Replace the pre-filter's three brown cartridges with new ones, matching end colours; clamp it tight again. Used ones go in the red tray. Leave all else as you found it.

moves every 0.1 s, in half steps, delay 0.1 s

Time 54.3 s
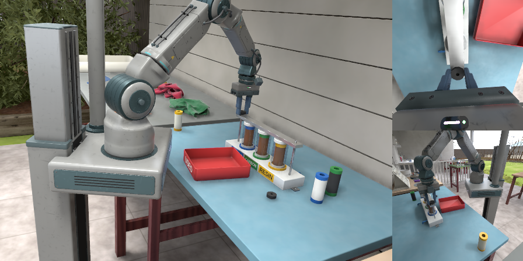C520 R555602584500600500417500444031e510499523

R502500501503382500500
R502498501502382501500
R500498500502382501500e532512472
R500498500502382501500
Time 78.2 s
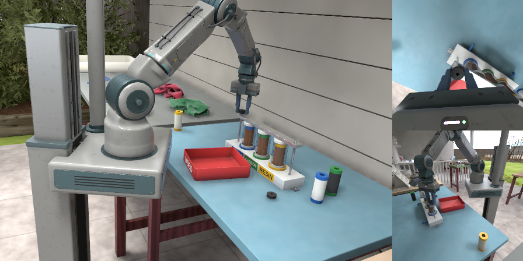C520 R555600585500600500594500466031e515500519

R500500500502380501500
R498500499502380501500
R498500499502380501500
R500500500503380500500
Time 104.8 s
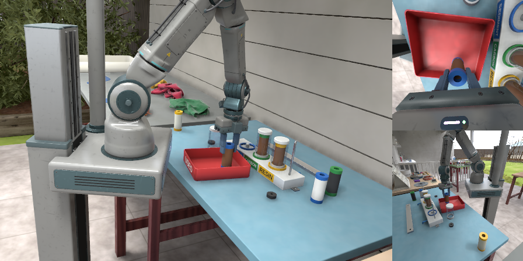C520 R537623527500600500590500544039e513488490

R500518500
R502508501
hold
hold
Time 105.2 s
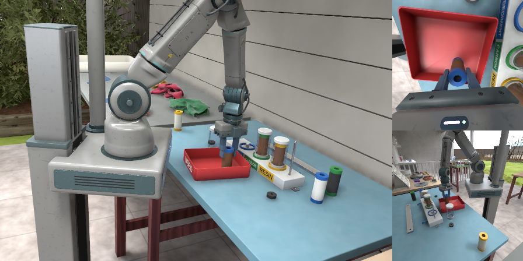C520 R537625527500600500590500544039e515489492

R500502500
hold
R500504500
hold
hold
R500500500
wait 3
R500500500500500500517
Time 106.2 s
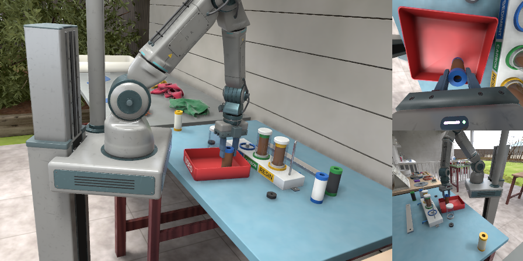C520 R537625527500600500590500544039e514489492

hold
hold
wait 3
R500488500
R498472499
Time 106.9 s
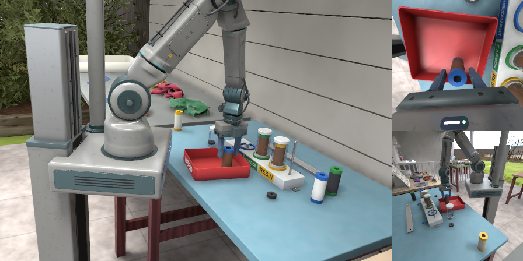C520 R537626527500600500590500544056e515489492

R501442498
R505418497
R522402489
R537400479
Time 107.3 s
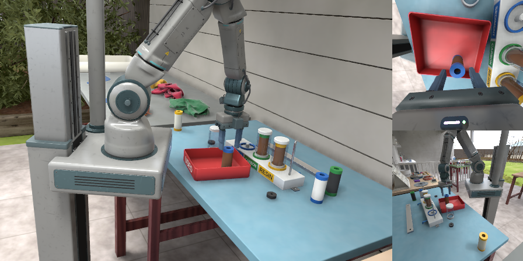C520 R538613526500600500590500544056e505482484

R561412465
R579430455
R595452448
R602468446
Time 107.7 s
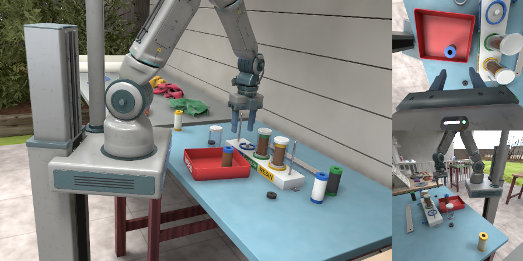C520 R549597520500600500590500544056e500479478

R606482441
R606490441
R606498441
R606502441501500498500
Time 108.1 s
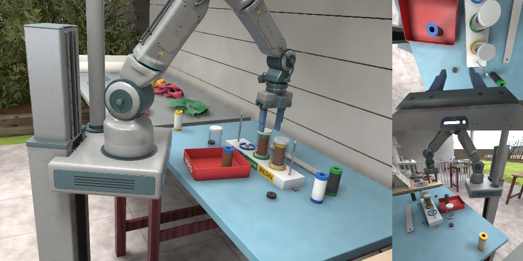C520 R570592508500600500590500544056e508483471

R606508441
R606514441
R603524444500500500500
R598536448
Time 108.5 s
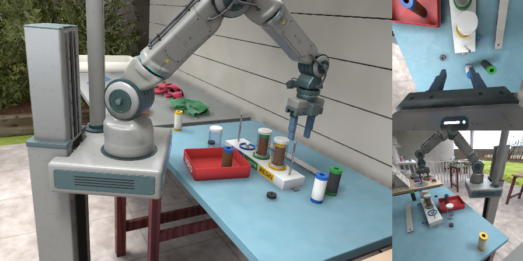C520 R593594495500600500590500544056e523497465

R579554455
R559566468
R531560484
R512542494
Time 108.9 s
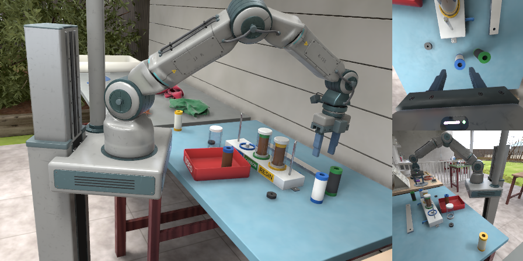C520 R607603487499600500590501544056e532507463

R500520500
hold
hold
hold
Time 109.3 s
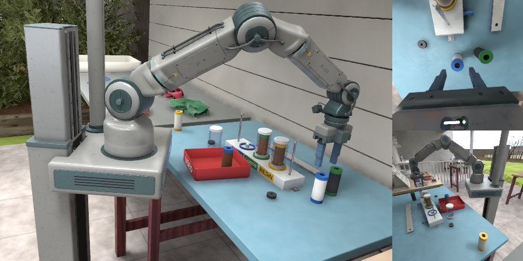C520 R609609486500600500590500544056e534511463

R499510502
R498522503
R498542503
R497556500
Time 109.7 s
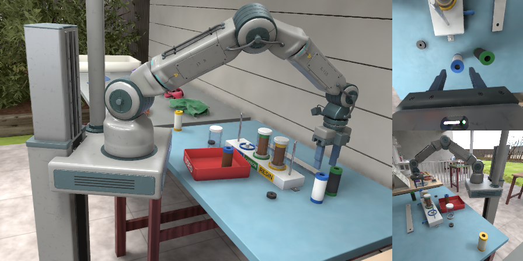C520 R609612487500600500590500544056e535511463

R497560500
R499552502
R500538500
R500528500
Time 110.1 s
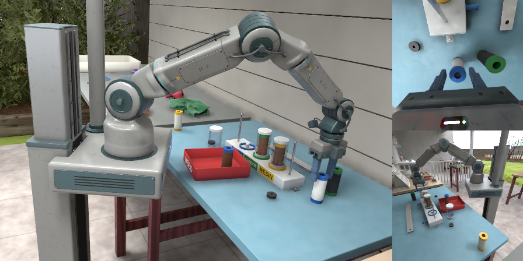C520 R608623487500600500590500544056e538516463

R501516498
R500506500
hold
R500498500500500500475
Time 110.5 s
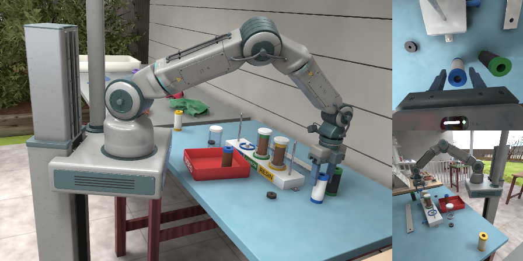C520 R608626487500600500590500544056e539519463

hold
hold
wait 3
R500488500500500500490
R500472500
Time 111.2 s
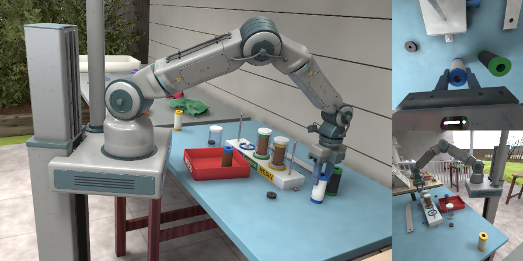C520 R608626487500600500590500544038e539519463

R499444502
R499420502
R496400505
R495390509
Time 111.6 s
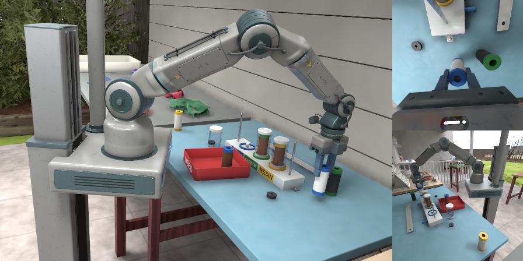C520 R608616487500600500590500544038e536513463

R491388518
R486390524
R477398538
R470408553
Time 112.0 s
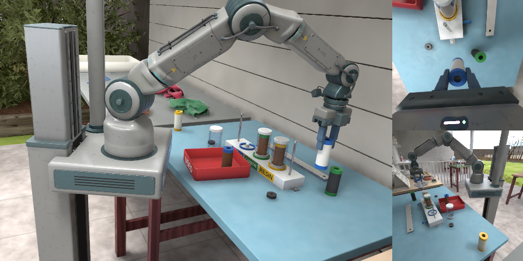C520 R607594490500600500590500544038e529503465

R461428571
R453450585
R448474591
R446490597
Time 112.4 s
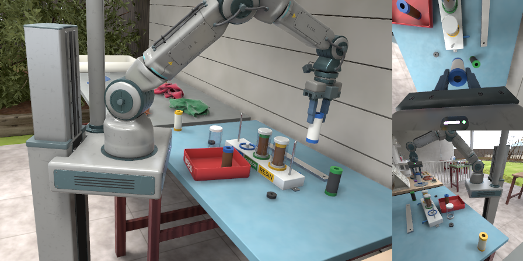C520 R599579503500600500590500544038e522494471

R444498599
R444500599
R444500599
R444500599
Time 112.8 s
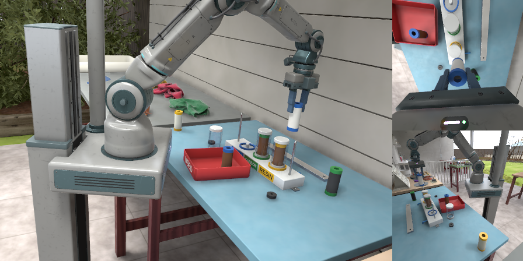C520 R588578523500600500590500544038e517490479

R444500599e493496538
R446500597
R446502597
R446508597
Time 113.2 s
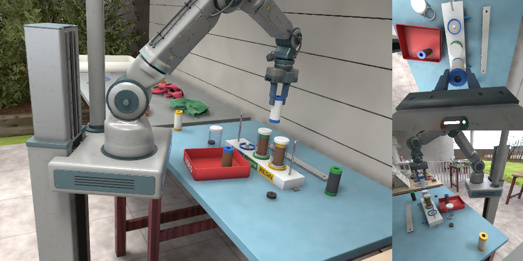C520 R577578543500600500590500544038e516489487

R447526593
R453548585
R462574567
R473590550
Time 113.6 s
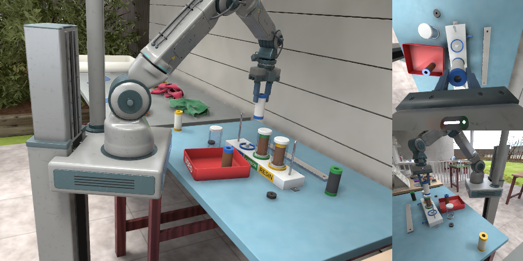C520 R566583562500600500590500544038e516492497

R483596528
R492590514
R498566503
R500540500
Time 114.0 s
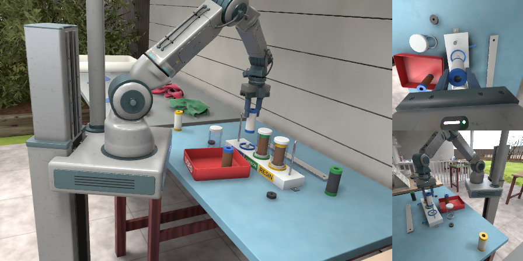C520 R562601570499600500590500544038e521499505

R500518497
hold
hold
R500498500
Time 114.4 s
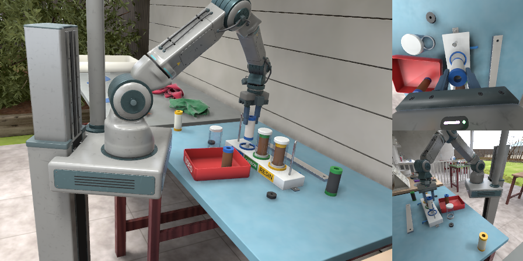C520 R562607570500600501590500544038e523501506

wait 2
R500508500
R502518501
R502524501
R502524501
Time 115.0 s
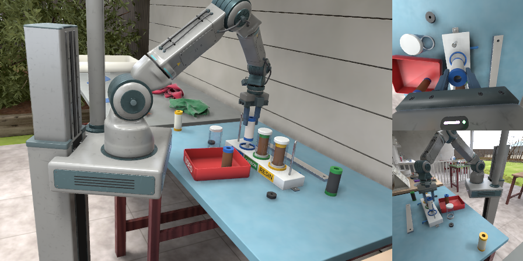C520 R562609570500600501590500544038e524502506

R500522500
R498522499
R498522499
R500522500
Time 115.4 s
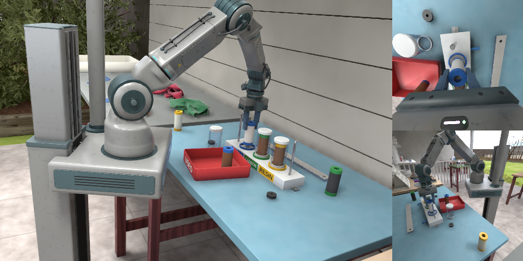C520 R562613570499600501590500544038e525504508

R500522500
R500522500
R500522500
R500526500
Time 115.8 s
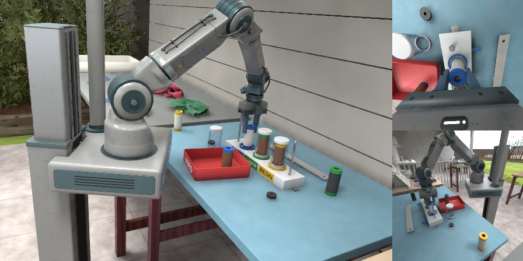C520 R562617570500600501590500544038e526506509

R500528500
hold
hold
R500514500
R500504500499498502517
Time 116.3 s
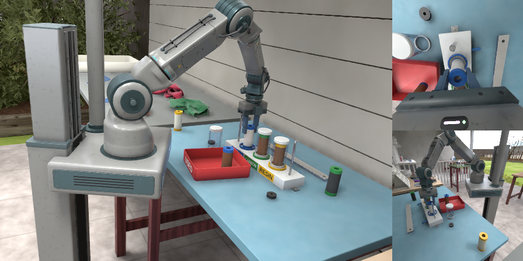C520 R562617570500600501590499544038e526506509

R500502500
hold
R500498500
hold
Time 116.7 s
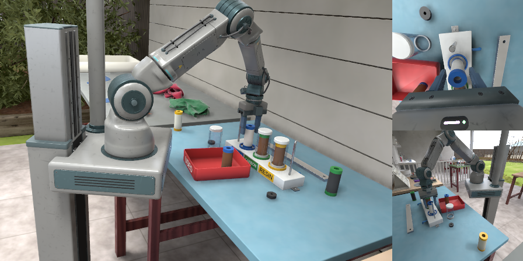C520 R562617570500600501589500545055e526506509

hold
hold
R500488500
R500472500
R498446499
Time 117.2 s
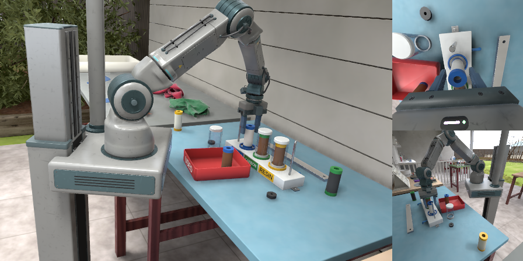C520 R562615570500600500589500545055e525505508

R496426499500500500516
R476418501
R453424504
R424446506
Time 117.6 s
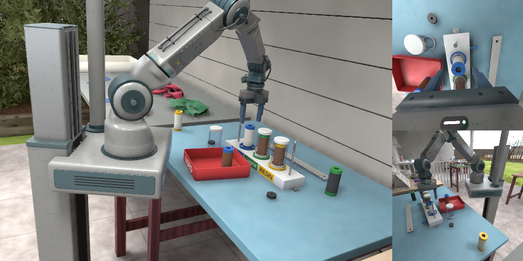C520 R561603570500600501589500545071e521499506

R404468508
R390492510
R392508511
R410526507
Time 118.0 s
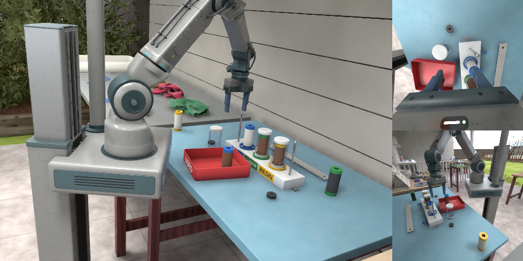C520 R540596572500600501589500545071e508488505

R435540505
R465542503
R487534500
R498518499
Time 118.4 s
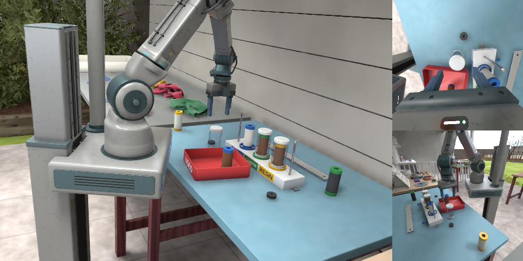C520 R529602573500600501589500545071e507488508

hold
R500500500
hold
hold
R502512501498500499500
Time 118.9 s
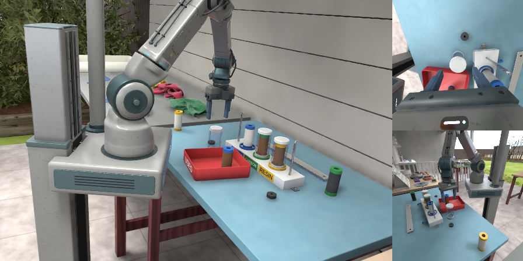C520 R529605573499600501589500545071e508489509

R500526503
R500546503
R500560500
R500564500
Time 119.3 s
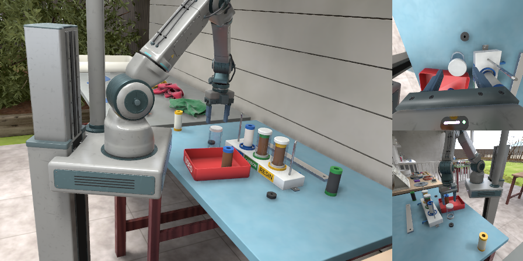C520 R529611573500600500589500545071e509491511

R499558502
R500542500
R500530497
R498516499
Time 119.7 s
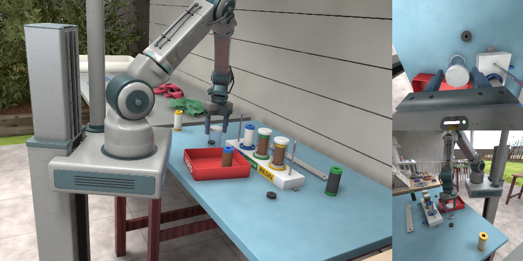C520 R529622573500600500589500545071e513497517

R500506500
hold
R501498498500502500478
hold
